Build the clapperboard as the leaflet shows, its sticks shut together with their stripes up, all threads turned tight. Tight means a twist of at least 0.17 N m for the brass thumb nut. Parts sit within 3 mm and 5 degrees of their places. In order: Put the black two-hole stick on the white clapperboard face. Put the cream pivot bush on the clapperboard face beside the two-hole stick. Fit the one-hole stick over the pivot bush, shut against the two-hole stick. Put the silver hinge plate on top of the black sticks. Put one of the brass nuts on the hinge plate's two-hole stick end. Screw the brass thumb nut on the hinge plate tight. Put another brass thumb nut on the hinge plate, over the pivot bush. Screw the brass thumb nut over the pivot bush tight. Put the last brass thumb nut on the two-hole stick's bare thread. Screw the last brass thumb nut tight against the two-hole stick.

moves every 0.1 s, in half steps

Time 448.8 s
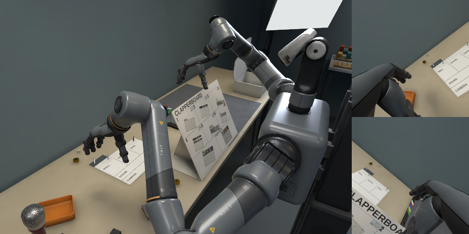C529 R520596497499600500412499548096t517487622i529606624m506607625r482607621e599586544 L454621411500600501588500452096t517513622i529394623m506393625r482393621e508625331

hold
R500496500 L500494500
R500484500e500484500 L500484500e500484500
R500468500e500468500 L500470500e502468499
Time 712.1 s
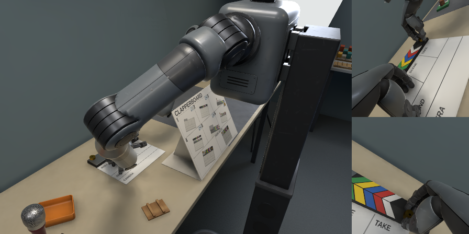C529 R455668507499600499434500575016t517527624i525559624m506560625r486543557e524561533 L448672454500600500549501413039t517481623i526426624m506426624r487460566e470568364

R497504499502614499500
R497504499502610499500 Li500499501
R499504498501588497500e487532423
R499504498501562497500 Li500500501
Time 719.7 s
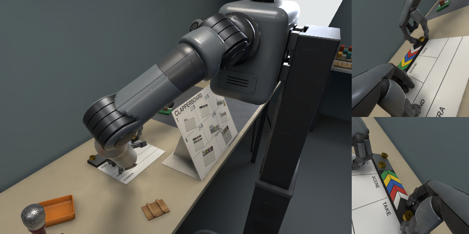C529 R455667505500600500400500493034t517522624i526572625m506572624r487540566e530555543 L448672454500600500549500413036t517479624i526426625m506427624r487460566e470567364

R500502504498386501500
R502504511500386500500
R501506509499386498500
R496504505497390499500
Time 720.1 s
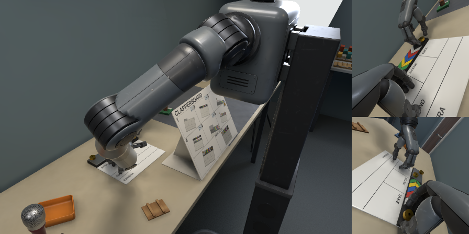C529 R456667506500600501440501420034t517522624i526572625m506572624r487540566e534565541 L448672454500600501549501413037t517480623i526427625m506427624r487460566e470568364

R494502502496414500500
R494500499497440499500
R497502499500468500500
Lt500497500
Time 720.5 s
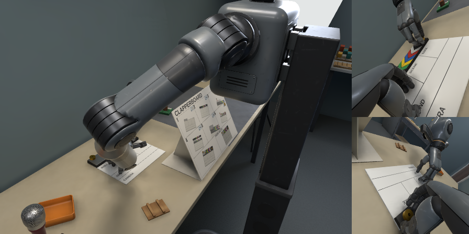C529 R456668506500600500485500401034t517522624i526572625m506572624r487540566e527571528 L448672454500600501549501413037t517480623i526427625m506427624r487460566e470568364

hold
Li500503499
Rt500503500i500497500m500497500
Rt500505500i500495500m500495500
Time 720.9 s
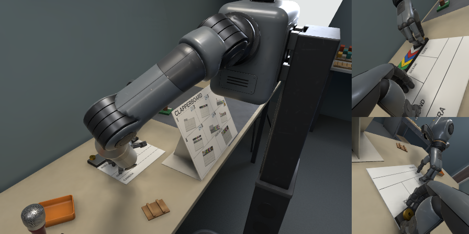C529 R456668506500600500485500401033t517522624i526572625m506571625r487540566e526571527 L448672454500600501549500413037t517480623i526427624m506427624r487460566e470567364

Rt500505500m500495500
Rt500505500i500495500m500495500
Rt500504500i500495500m500495500
Rt500504500i500495500m500495500 Lt501498500
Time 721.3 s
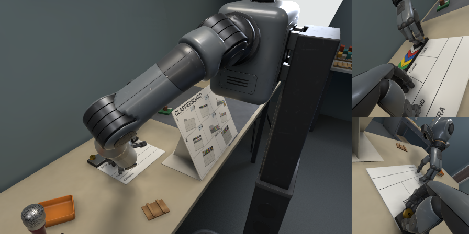C529 R456668506500600500485500401021t517528624i525565625m506565625r487540566e526571527 L448672454500600500549500413037t517479623i526426624m506427624r487460566e470567364

Rt500499500i499495500m500495500
Rm500499500 Li500504500
Rt500507498i500497499m500498499
Rt501514496i500496498m500496498r500500497
Rt501516496i500495498m500495498 Lt501499500
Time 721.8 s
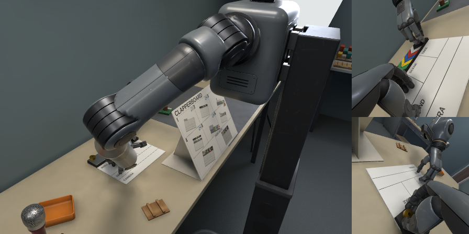C529 R456668506500600500485500401017t517529623i525563625m506562625r487540565e526571527 L448672454500600500549500413037t517480623i526426625m506427624r487460566e470567364

Rt501512497r500500497
Rr500500497
R498502501m500495498r500500497
R498502501500502500500
R498502501500514500500r500500497 Li500503500
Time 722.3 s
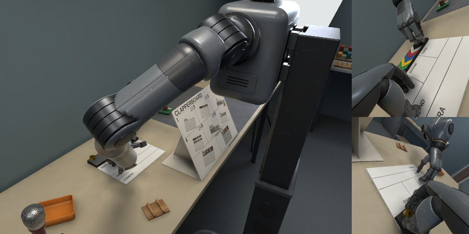C529 R456668507500600500484500401016t517530623i525563625m506562624r487540561e527571528 L448672454500600501549500413037t517480623i526427625m506427624r487460566e470567364

R497502499500532500500t501512497i500494498
R497502499499552498500m500494498r500501497
R497502499499572498500
R497502499502592499500t502513497
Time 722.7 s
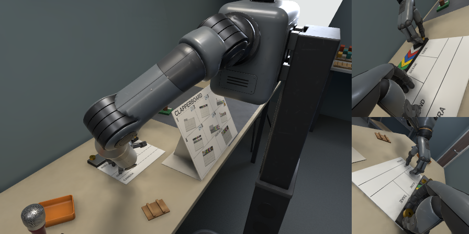C529 R456668506501600500450500414016t516530623i525562624m506562624r487541558e533568538 L448672454500600501549501413037t517480623i526427625m506427624r487460566e470568364

R496502498502606499500t502514496i499493498r500501499
R495502496500612500500t502515496m500493497
R492502495498614501500r500501499e449434494
R492502498500614500500r500501499e444454474
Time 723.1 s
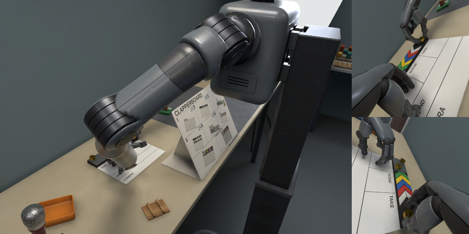C529 R455668506500600498403500477016t516529624i525561624m506562624r487542557e531557544 L448672455500600500549501413037t517480623i526427625m506427624r487460566e470568364

R494504502502616499500t503516495 Li500502500
R496504500503616498500 Lt500499500
R496504500503614498500 Lt500499501
R496504500502614496500e482550441
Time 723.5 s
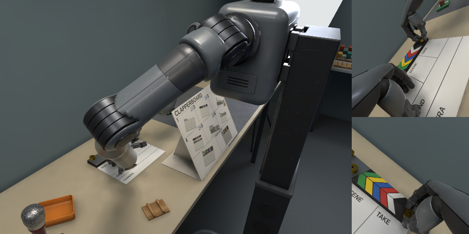C529 R455668506499600499419500558015t516529623i525561624m506561624r486543556e525559537 L448672454500600501549501413037t517480623i526427625m506427624r487460566e470568364

R497504502502614496500
R496504500503614498500e480552420
R497504499502612499500
R497504499501590497500 Lt500501500
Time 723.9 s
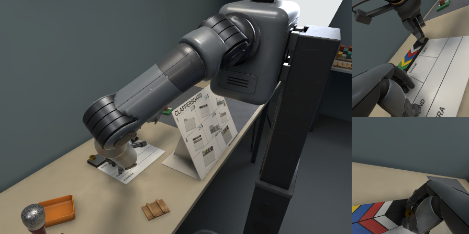C529 R455668507499600500489500599015t517530623i525562624m506561624r486543556e522569522 L448672454500600500549500413036t517479624i526426625m506427624r487460566e469567364

R498504501501562497500
R498504501502532499500
hold
Lt500501500
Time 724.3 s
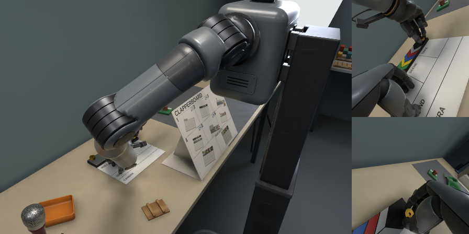C529 R455668507500600500519500598015t517530623i525562624m506562624r486543556e521573513 L448672454500600500549500413036t517479624i526426625m506427624r487460566e469567364

hold
Rt502512497i500495498m500496498
R497502499499498498500t501504499i500498499m500498499 Lt500501500
R499500498499494498500t500499500i500501500m500501500
R499498498500484500500i500501500m500501500e501486521 Lt500502500
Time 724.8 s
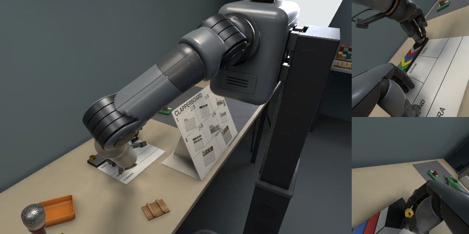C529 R455668507500600500516500599018t517528623i525563624m506563624r486543556e521573514 L448672455500600500549500413037t517480624i526427625m506427624r487460566e470567364

R497498499498470501500t500498500i500502500m500502500 Li500502500
R497498499498450501500t500498500i500502500m500502500
R497496499500430500500t500494500i501506500m500507500r500499502 Li500501500
R497498499500408500500t500494500i501507500m500509500r500499505e510458569
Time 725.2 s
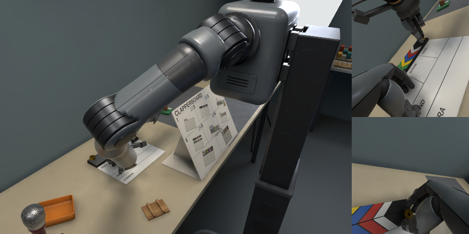C529 R455667506500600500473500596026t517525623i525567624m506567624r487542557e522568523 L448672455500600501549501413037t517480623i526427625m506427624r487460566e470568364

R497502499498394501500m500506500r500497506
R500502500498388501500t500498500r500498507e518448569 Li500501500
R500502500498386501500r500499505 Lt500501500
R499500498498386501500r500500504e520458551
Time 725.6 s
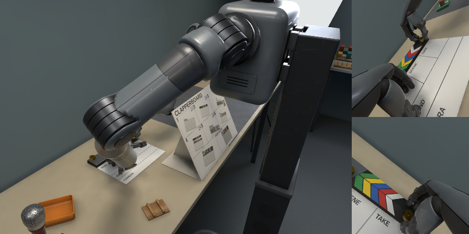C529 R455667506500600500411499545034t517521623i526572624m506572624r487540565e525558537 L448672455500600501549501413037t517480623i526427625m506427624r487460566e470567364

R499500498497384499500
R499502498497384499500 Li500500501
R498502501497386499500 Li500500501
R500502504498386501500 Li500500501
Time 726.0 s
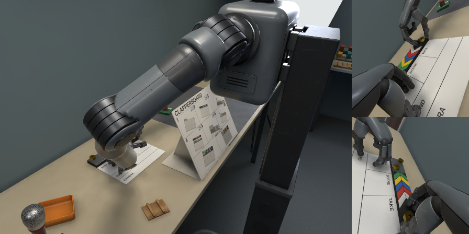C529 R455667505500600500408500462034t517521623i526572624m506572624r487540566e532557545 L448672455500600501549501413037t517481623i526427625m506427624r487460566e470568364

R501502509498386501500 Li500499500
R501504509497386499500 Lt500500501
R498502504497390499500
R496502500498412501500
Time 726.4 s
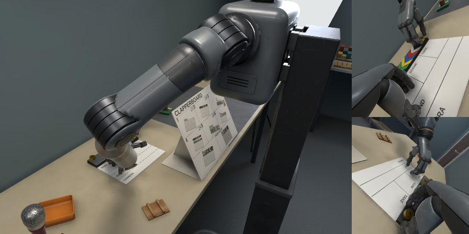C529 R456668507500600500465500406034t517521623i526572624m506572624r487540566e532567538 L448672454500600500549500413037t517480624i526427625m506427624r487460566e470568364

R494500502498440501500
R496500500499468498500
hold
hold
